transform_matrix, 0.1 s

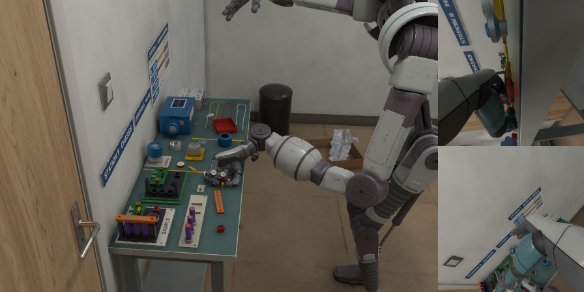R 603 26 1373, 46 73 -51, 70 -65 -30, 119, tips 21 -14 152, 30 130 154, 6 130 155. L 645 276 812, 5 90 -44, -99 -2 -17, 8, tips 24 -38 133, 26 -79 135, 9 -54 93. Base. Camera 504 1614 1807, 10 -85 -52, -99 -11 -1
right matrix: 0.554 0.696 0.456 0.603 0.220 -0.651 0.726 0.026 0.803 -0.302 -0.514 1.373; gripper: 0.119; thumb: 0.021 -0.014 0.152; index: 0.030 0.130 0.154; middle: 0.006 0.130 0.155
left matrix: 0.164 -0.985 0.053 0.645 -0.441 -0.025 0.897 0.276 -0.882 -0.170 -0.439 0.812; gripper: 0.008; thumb: 0.024 -0.038 0.133; index: 0.026 -0.079 0.135; middle: 0.009 -0.054 0.093
base: 0.000 0.000 0.000

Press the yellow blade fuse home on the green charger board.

right matrix: 0.555 0.696 0.456 0.603 0.220 -0.651 0.726 0.025 0.802 -0.302 -0.514 1.372
left matrix: 0.163 -0.985 0.051 0.645 -0.439 -0.026 0.898 0.276 -0.883 -0.169 -0.437 0.810; index: 0.027 -0.078 0.135; middle: 0.009 -0.055 0.094
